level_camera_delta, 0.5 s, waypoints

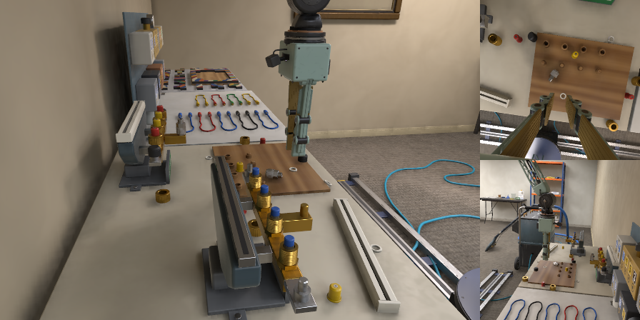R 141 293 799, -1 100 0, -17 0 99, 33. Base. Camera 379, 0 39 92, 100 -1 0

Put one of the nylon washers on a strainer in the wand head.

R501514512500501499500 B500500500
